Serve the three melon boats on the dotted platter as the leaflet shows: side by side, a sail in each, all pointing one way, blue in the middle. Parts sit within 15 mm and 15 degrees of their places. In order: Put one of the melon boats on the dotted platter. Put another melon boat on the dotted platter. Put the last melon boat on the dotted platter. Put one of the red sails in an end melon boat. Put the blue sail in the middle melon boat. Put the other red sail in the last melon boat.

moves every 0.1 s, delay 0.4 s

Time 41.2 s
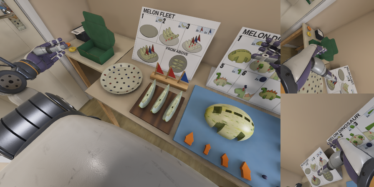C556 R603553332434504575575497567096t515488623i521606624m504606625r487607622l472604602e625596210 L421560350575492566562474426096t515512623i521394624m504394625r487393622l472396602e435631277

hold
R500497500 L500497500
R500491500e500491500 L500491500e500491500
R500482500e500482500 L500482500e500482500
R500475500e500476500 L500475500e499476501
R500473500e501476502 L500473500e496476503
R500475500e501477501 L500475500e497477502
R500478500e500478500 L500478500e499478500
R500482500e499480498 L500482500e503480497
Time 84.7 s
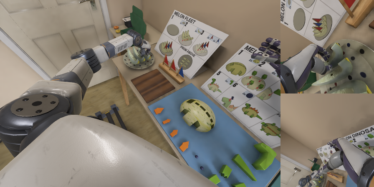C555 R603552332434504575575497567096t515488623i521606624m504606625r487607622l472604602e625596210 L506630433485594531414503449021t515472624i524435625m506437625r490457556l478458551e442578344

Lr500502506l501502504
Li500501500r500502505l500501504
Lr500501504l501501504
hold
Lr500500502
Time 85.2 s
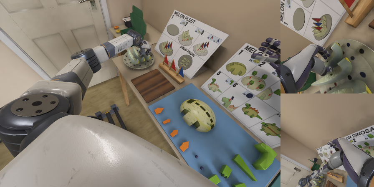C556 R603552332434504575575497567096t515488623i521606624m504606625r487607622l472604602e625596210 L506630433485594531414503449034t515477624i524428625m506429625r490458559l478460554e442578343

L500492500l500500501e498493502
L500479500
L500466500
L502457498
L507458495
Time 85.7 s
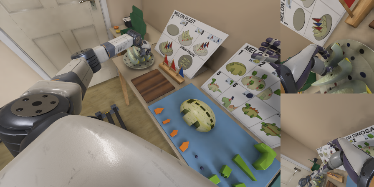C556 R603552332434504575575497567096t515488623i521606624m504606625r487607622l472604602e625596210 L506630433485594531414503449033t515478624i524429625m506429625r490460565l479461559e442578343

L513468489
L514482489
L508492494
hold
hold
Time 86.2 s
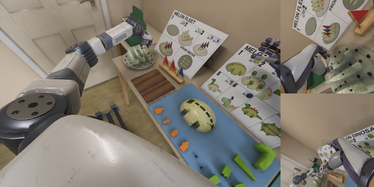C555 R603553332434504575575497567096t515488623i521606624m504606625r487607622l472604602e625596210 L508612432485594531414504449033t515478624i524429625m506429625r490460566l479461559e439571345

hold
Lt500503501i499495502m500504498
Lt500514502i497483502m499517487
Lt500526501i494474501m499526469
Lt501529498i494473497m500523459
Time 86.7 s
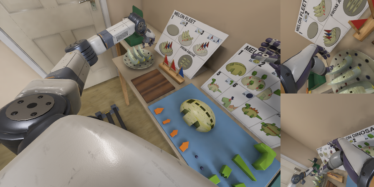C556 R603553332434504575575497567096t515488623i521606624m504606625r487607622l472604602e625596210 L511609429485594531414503449033t515478624i524429625m506429625r490460566l479461559e440570346

Lt500522497i494481496m501511467
Lm501502480
hold
Lt500502500m500500495
Lm500500498
hold
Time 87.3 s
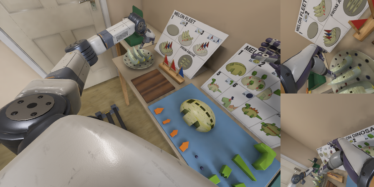C556 R603553332434504575575497567096t515488623i521606624m504606625r487607622l472604602e625596210 L511609429485594531414503449064t515508624i517400626m506457584r490460566l479461559e440570346

hold
L511497491500499499500t500490502i500509502
L522494482500497499500t500486501i500512501
L532490474501496499500t500486501i500512501
L536486471501495499500t500491500i500506499e511496503
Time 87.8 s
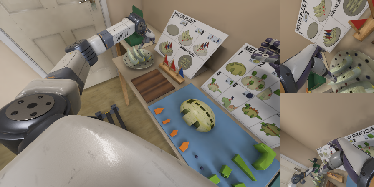C556 R603553332434504575575497567096t515488623i521606624m504606625r487607622l472604602e625596210 L511609429485594531414503449072t515513623i515395624m506457575r490460566l479461559e440570346

L539483468501495499500i500508499
L539484468501495499500t500497498i500510500
L537493470501495499500t500491500i500511500
L532503474500495499500t500488500i500512500
L523509480t500489500i500512500
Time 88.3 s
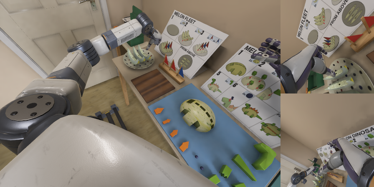C556 R603553332434504575575497567096t515488623i521606624m504606625r487607622l472604602e625596210 L523605420485594531417505444049t515497626i515409626m506457575r490460566l479461559e443569346

L515509487500498500500t500490500i500512500
L508506494t500491500i500511500
L503502498t501491500i500506500
Lt501490500i500504500
Lt500497499i500506499m500500499
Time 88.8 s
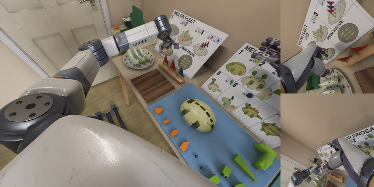C555 R603552332434504575575497567096t515488623i521606624m504606625r487607622l472604602e625596210 L540602406484594531422507438029t515486625i515426626m506457575r490460566l479461559e452570347

Lt500497500i500501500m500499500
Lt500497499i500503499m500500499
Lt500492498i501506498m500500498r500500498l500500498
Lt500498500i500498500m500501500r499500500l501500500
Lm500500501r500500501l500500501
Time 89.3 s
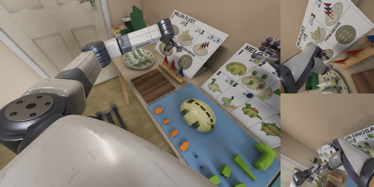C556 R603552332434504575575497567096t515488623i521606624m504606625r487607622l472604602e625596210 L543604404484594531423507437011t515473624i515437626m506457574r490460566l479461559e454571347

L500506501i499495501r500500501l500500501
L500516502500501500500
L500523502
L500522501
L501514500e498504498
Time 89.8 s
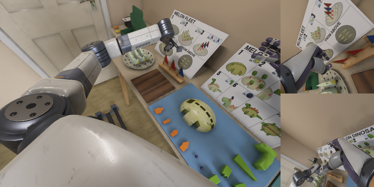C556 R603552332434504575575497567096t515488623i521606624m504606625r487607622l472604602e625596210 L543604404484594531423507437007t515469624i516438625m506457574r490460566l479461559e454571347

Le498498500
hold
hold
hold
Lt500495500i500504500
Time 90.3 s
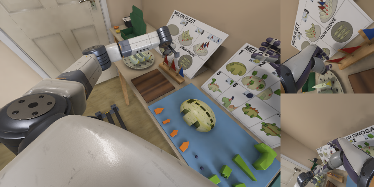C556 R603552332434504575575497567096t515488623i521606624m504606625r487607622l472604602e625596210 L543613405484594531422507438009t515471624i515437625m506456574r490460566l478461559e454575346

hold
hold
Lt500496500i501504500
Lt500496500i501504500
Lt500496500i501504500
Lt500496500i500504500
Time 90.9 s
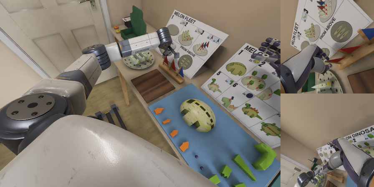C556 R603552332434504575575497567096t515488623i521606624m504606625r487607622l472604602e625596210 L543613405484594531422508438004t515467624i515439625m506456574r490460566l478461559e454574346

Lt500496500i500504500
Lt499496500i500504500
Lt500498499i500502499m500500499
Lm500500498r500500499l501500499
Lr500500498
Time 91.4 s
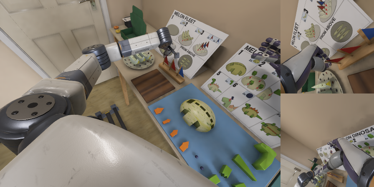C556 R603552332434504575575497567096t515488623i521606624m504606625r487607622l472604602e625596210 L543613405484594531422508438000t515462624i517444625m506456574r490460566l478461559e454574346

Lm500500498l500499498
hold
hold
L500497500
L500493500
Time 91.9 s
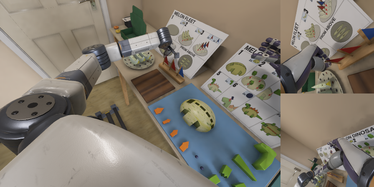C556 R603552332434504575575497567096t515488623i521606624m504606625r487607622l472604602e625596210 L543613405484594531422508438000t515461624i516445625m506456573r490460565l479461559e454574346

L500488500
L500485499
L501482499
L501483499
L501489499
hold
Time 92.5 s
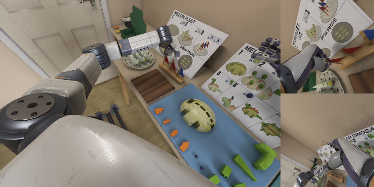C556 R603552332434504575575497567096t515488623i521606624m504606625r487607622l472604602e625596210 L543611405484594531422507438000t515461624i516445625m506456572r490460564l478460557e454573346

hold
hold
L493492506
L485483512500501500500
L476478519500502499500
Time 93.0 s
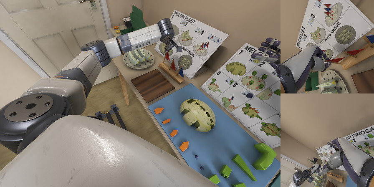C556 R603552332434504575575497567096t515488623i521606624m504606625r487607622l472604602e625596210 L543604405484594531422507438000t515461624i516445625m506456572r490460564l478460557e454571347

L469479523500502499500
L464482527500502499500
L462488529500503499500
L462492531500503499500
L461495531499503499500
L461498530499503499500e484494498
